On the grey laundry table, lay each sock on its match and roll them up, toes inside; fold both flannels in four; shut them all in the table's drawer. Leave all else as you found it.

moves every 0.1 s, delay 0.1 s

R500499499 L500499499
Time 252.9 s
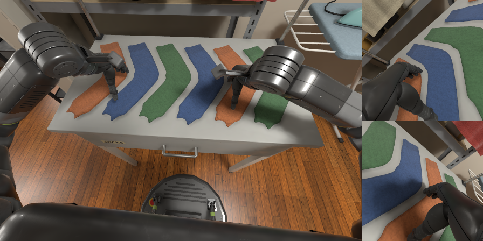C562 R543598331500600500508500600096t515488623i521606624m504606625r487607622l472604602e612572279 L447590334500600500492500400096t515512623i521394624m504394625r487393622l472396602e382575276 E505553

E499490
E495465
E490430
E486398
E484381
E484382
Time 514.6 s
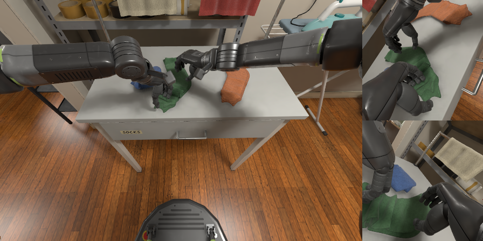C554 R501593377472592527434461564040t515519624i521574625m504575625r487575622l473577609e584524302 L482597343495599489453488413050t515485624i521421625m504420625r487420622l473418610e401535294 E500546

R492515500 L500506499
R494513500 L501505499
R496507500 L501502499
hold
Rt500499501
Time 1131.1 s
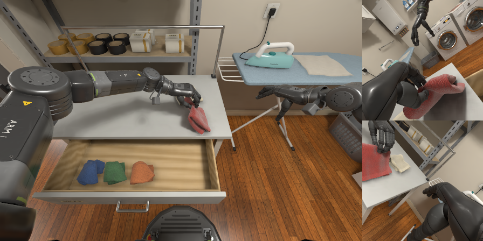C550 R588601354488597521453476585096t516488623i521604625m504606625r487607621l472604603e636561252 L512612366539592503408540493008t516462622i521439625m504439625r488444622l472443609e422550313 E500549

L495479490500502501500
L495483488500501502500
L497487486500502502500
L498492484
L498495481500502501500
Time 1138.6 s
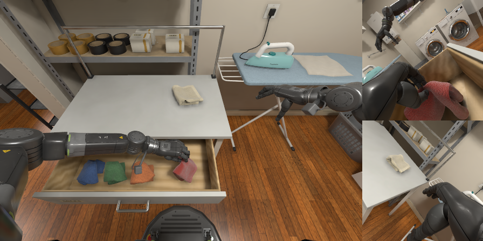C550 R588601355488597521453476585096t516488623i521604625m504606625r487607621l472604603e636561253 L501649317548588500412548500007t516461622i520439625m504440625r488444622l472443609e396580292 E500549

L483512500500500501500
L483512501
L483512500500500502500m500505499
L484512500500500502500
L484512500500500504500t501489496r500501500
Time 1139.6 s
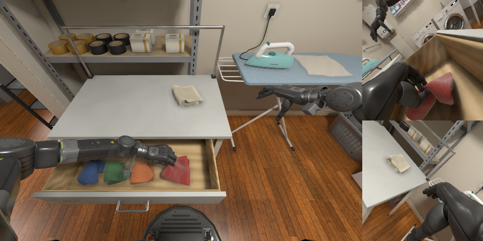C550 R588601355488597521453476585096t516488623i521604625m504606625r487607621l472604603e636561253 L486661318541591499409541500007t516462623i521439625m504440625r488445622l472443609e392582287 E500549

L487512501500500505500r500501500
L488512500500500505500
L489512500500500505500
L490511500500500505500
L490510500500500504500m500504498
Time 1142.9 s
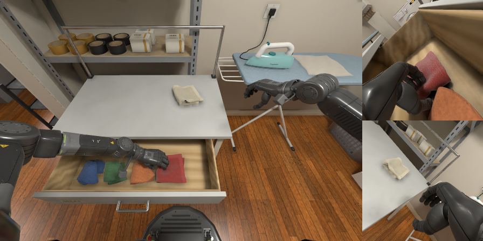C550 R574602366488597522456475587043t515517625i521576625m504575625r488577622l472577609e630571266 L472674318514599500401514500041t515481624i521425625m504425625r487426622l472424609e395574294 E500549

R475502516501502500500t500501500i500499500m500499500 L499498500500500503500
R474502517501502500500t500507499i500495499m500497499 L499494499
R474502517501502500500t500498501i501500500m500499500 L499489499
R473503517501502500500i500501500m500500501 L499486499
R473503517501502500500m500501500 L499484499
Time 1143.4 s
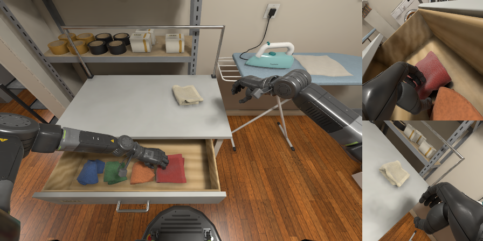C550 R562604374489597523459475588037t515522624i521573625m504574625r488575622l473577609e622576277 L471671318510599500401510499040t515480624i521426625m504425625r487426622l472424609e396570296 E500549

R472503517501502500500t500499500 L499481499
R473503517500502500500 L499480499500500499500
R473504517500503500500 L499478499500500497500
R473504517501503499500 L499477499500500497500
R473505516501503499500 L499476500500500496500
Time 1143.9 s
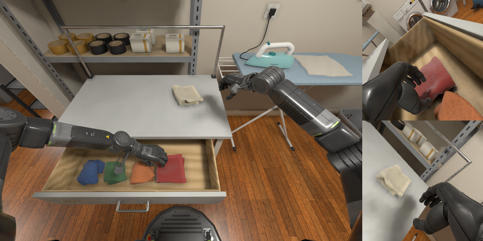C550 R549606383490597523463475589040t515520625i521574625m504574625r488575622l473577609e611581288 L471662318512599500401512499040t515480624i521426625m504425625r487426622l472424609e393563296 E500549

R473505516501503500500 L500476500500500497500
R474506516501503500500 L499475499500500497500
R474506516501503500500 L499474499500499498500
R475507515501503500500e476502516 L498475499500497499500
R476507514501504500500 L498475500500496500500
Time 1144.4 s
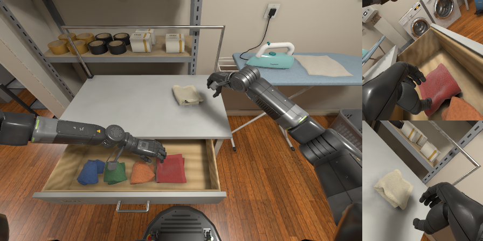C550 R536609391492597525467474591040t515520625i521574625m504574625r488575622l473577609e599584296 L471651318517599500401517498040t515480624i521426625m504425625r487426622l472424609e389556293 E500549

R476508514501504500500 L497475501500496500500
R477507513 L496475501500497500500
R478508513500503500500 L495476501500497500500
R479507512500503500500 L495477501500497500500
R480507511501503500500 L495478502500497500500
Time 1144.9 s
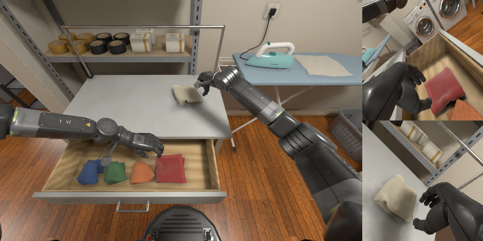C550 R525613398493596525472474592040t515520625i521574625m504574625r488575622l473577609e587585303 L469639319517599501402517492040t515480624i521426625m504425625r487426622l472424609e386547290 E500549

R482507510501502500500 L495480501500497500500e494487492
R483507509501502500500 L496481501500497500500e494487492
R484506508501502501500 L496482501e495489492
R486504508501502501500 L496484501500498500500e497490494
R489504506 L497487501500498500500e496494494
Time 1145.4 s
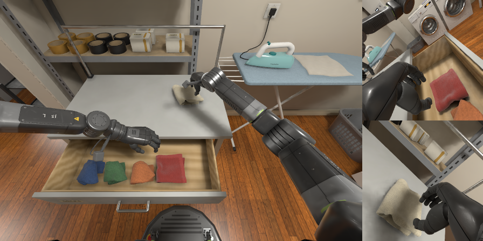C550 R516617402493596527476473593040t515520625i521574625m504574625r488575622l473577609e577586306 L467630320517599502402517488040t515480624i521426625m504425625r487426622l472424609e384539286 E500549

R493502504500501500500 L498492500e496497495
Le500500499
R500499499
hold
hold
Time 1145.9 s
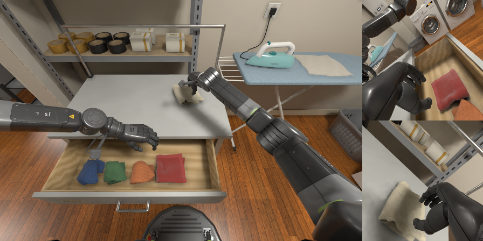C550 R514618404493596526477473593040t515520625i521574625m504574625r488575622l473577609e572585307 L466627320517598502402517486040t515480624i521426625m504425625r487426622l472424609e382537284 E500549

hold
L501499499
R503499499 L502499499
hold
L502498499
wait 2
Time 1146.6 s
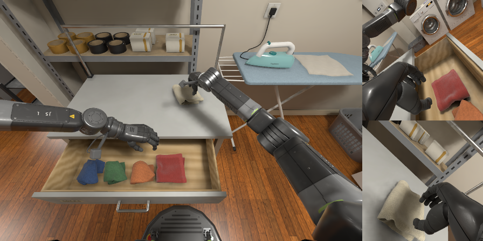C550 R514618404493596527477473593040t515520625i521574625m504574625r488575622l473577609e573586307 L466627320517599502402517486040t515480624i521426625m504425625r487426622l472424609e383537285 E500549

hold
R500500501499500500500t500506500i500495500m500496500r500495500l500496500
R498502504498499499500t500511500i500490500m500490500r500489500l500490500
R497504506497499499500t500504499i500499500m500500501r500495500l500494500
R496505507496499499500t501510498i500496499m500498500r500495500l500494500
R497506507495499499500t500503500i500496500m500496500r500497500
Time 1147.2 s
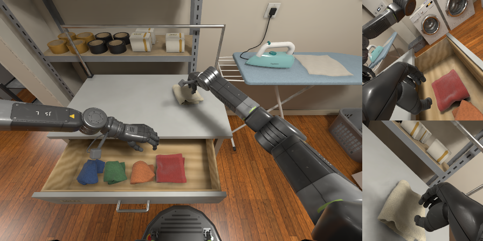C550 R513619405494597524476475594026t515527624i521568625m504568625r488567622l473569609e570584308 L466627320517599502402517487040t515480624i521426625m504425625r487426622l472424609e383537285 E500549

R496507507495498498500i500496501m500495500l500497500 L501499499
R498509506495498498500i500497500m500495500
R498509506495498499500t500506498i500497499m500498499
R499510504495498499500t499500500i500499500m500499500
R500510504496499499500t500499500
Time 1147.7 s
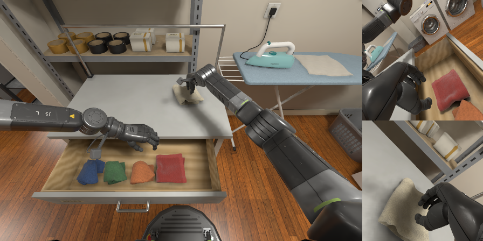C550 R512624408496599515473484595017t515532624i521563625m504564625r488564622l473566609e562580311 L466627320517599502402517487040t515480624i521426625m504425625r487426622l472424609e383537285 E500549

R501512502497499499500t500497501
R501512501 L501499499
R501511501
R501510500500500500500
R501509500
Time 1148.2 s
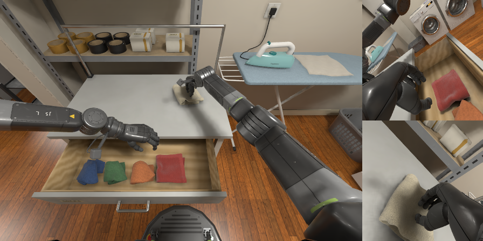C550 R511630410497599511471489595019t515530624i521564626m504564625r488564622l473566609e556578312 L466627320517599502402517487040t515480624i521426625m504425625r487426622l472424609e383537285 E500549

R501508500499500500500
R501506499
hold
hold
Ri501500500
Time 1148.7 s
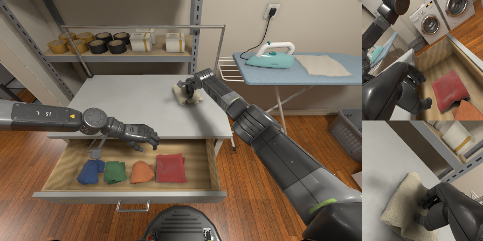C550 R511632411497599510471490595018t515530624i521563626m504563625r488564622l473566609e553578312 L466627320517599502402517487040t515480624i521426625m504425625r487426622l472424609e383537285 E500549

hold
R501503497
R502503493500501500500
R502503488
R502503484499501500500m500499500
R502503482t501497501e519509495
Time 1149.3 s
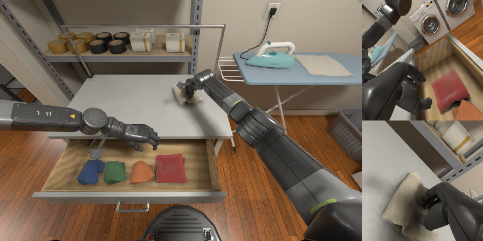C550 R511632408497599510471489595016t515533624i521564626m504564625r488564622l473566609e556580311 L466627320517598502402517486040t515480624i521426625m504425625r487426622l472424609e383537285 E500549

R502503480498501499500t501496501i500499499e519508494
R503503478498501499500
R503503477t501495501
R503502477498501500500i499500500
R502503476
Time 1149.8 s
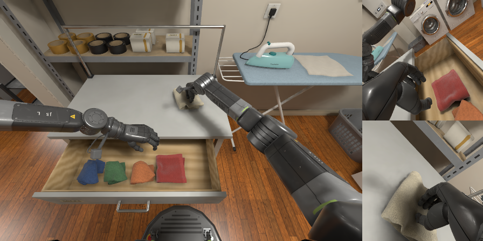C550 R512632400498600509472491596017t515532624i521563625m504563625r488564622l473566609e565585309 L466628320517599502402517487040t515480624i521426625m504425625r487426622l472424609e383537285 E500549

R502503476498501499500t500495501
R502503475498501499500
R502502474498502500500
R503503474498502500500
R503502474498501500500
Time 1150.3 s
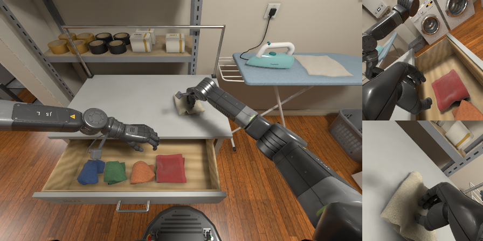C550 R512632389498600507475493597018t515531624i521563625m504563625r488564622l473566609e573589305 L466628320517598502402517487040t515480624i521426625m504425625r487426622l472424609e383537285 E500549

R503502475497501499500i500500501
R502502476t500495502
R502503477i501500501
R502503477498501500500i501500500
R502502478
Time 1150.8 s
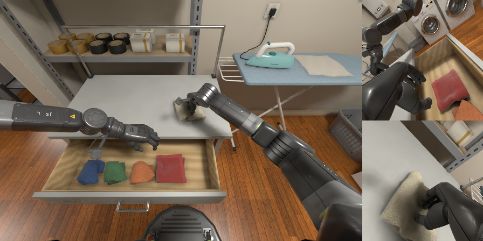C550 R513632379499600505476495597018t515530625i521563626m504563625r488564622l473566609e579593301 L466628320517598502402517486040t515480624i521426625m504425625r487426622l472424609e383537285 E500549

R502502479498501499500t500496500e509502495
R502502480i500501500
R502502482498501499500
R502503484i500501500
R501502488
